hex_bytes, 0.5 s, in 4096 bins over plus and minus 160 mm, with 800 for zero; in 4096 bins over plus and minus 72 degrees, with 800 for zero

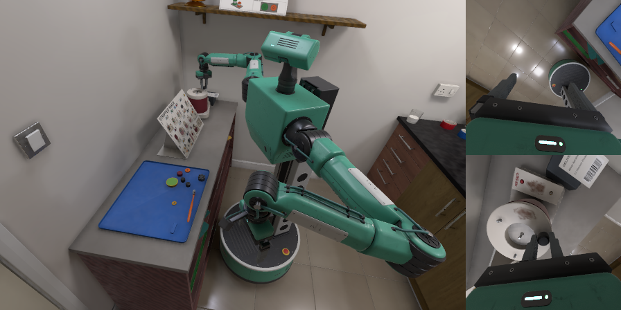R -176 681 1642, 0 100 0, 86 0 51, 24. L 90 586 341, 0 100 0, -37 0 93, 110. Base. Camera 900, 4 63 77, 100 -7 0

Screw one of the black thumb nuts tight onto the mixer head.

80C7FC882800800800FFF800800800800800800000800800800
